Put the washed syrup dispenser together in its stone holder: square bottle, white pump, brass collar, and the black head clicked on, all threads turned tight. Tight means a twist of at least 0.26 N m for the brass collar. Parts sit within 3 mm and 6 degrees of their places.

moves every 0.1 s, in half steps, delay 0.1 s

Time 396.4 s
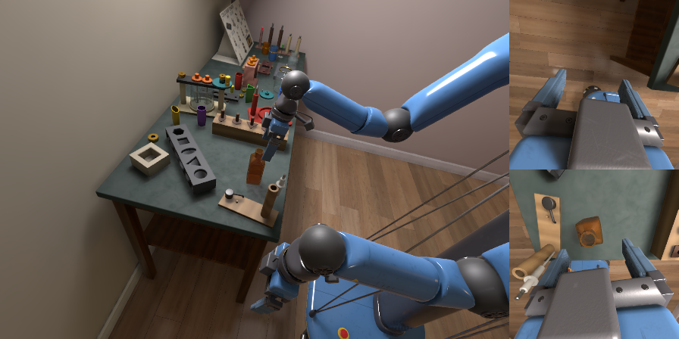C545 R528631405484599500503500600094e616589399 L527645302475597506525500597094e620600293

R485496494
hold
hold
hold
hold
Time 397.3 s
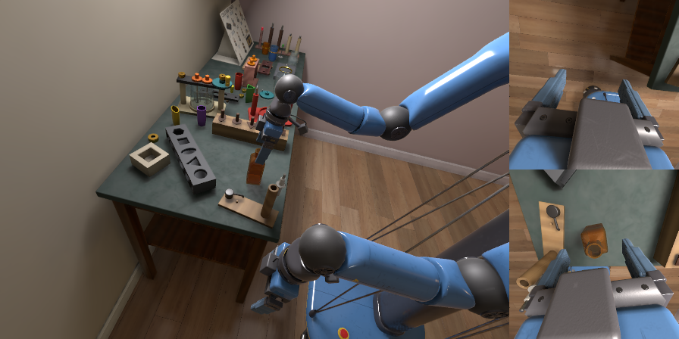C545 R524636404483599501504500600093e613587399 L527645302475597506525500597094e620600292

R493560502500502500500
R496558500
R497546501
R498530499500500500460
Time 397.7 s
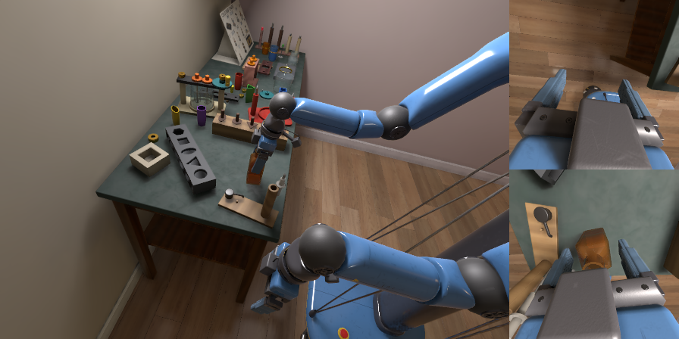C545 R523649404483599501505500600082e613586399 L527645302475597506525500597094e620600293

R498514499500500500460
R498504499499500502460
R500502500500500500460
R502502501500500500490
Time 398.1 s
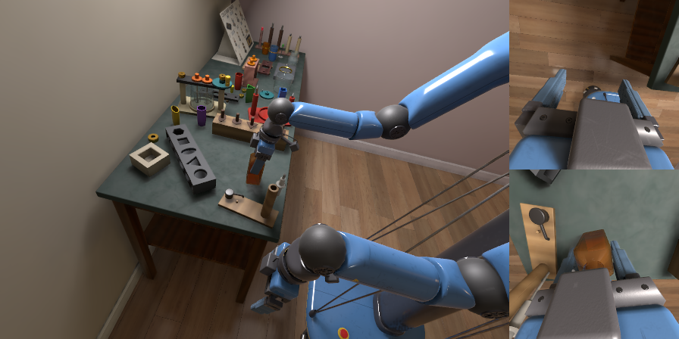C545 R523650404483599501505500600056e612586399 L527645302475597506525500597094e620600293

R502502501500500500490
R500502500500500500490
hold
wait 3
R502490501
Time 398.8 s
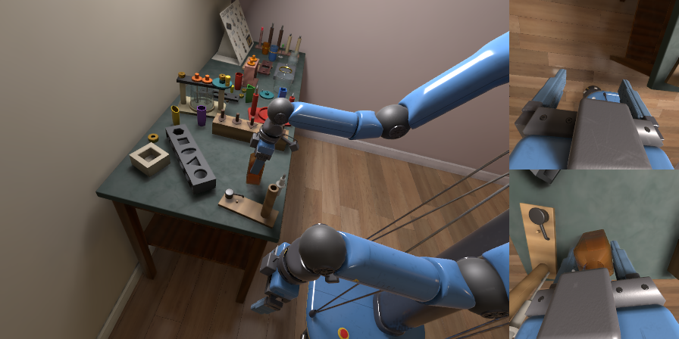C545 R523650404483599501505500600056e612586399 L527645302475597506525500597094e620600293

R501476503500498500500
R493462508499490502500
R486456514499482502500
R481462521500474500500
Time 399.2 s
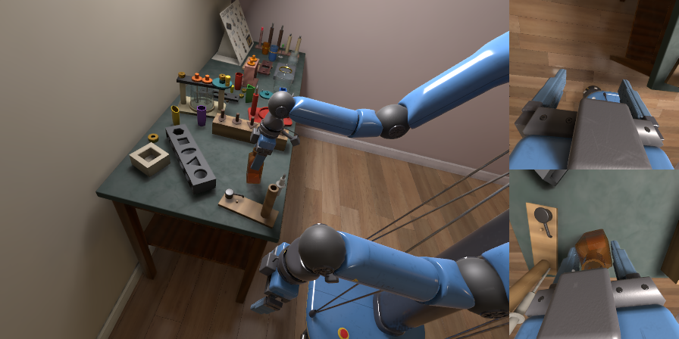C545 R521644406482598499498500600057e611585400 L527645302475597506525500597094e620600293

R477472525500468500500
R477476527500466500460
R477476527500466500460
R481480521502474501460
